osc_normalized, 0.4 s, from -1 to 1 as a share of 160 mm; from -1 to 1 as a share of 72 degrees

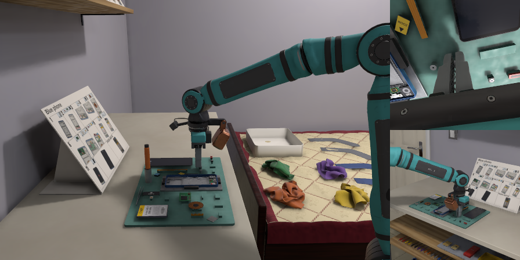R 620 -265 829, 0 0 -100, 9 -100 0, 4. Base. Camera 538 821 1274, 8 -95 -29, -100 -8 -1

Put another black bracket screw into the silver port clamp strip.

[-0.005, 0.001, 0.009, 0.000, 0.000, 0.000, 0.88, 0.000, 0.000, 0.000]
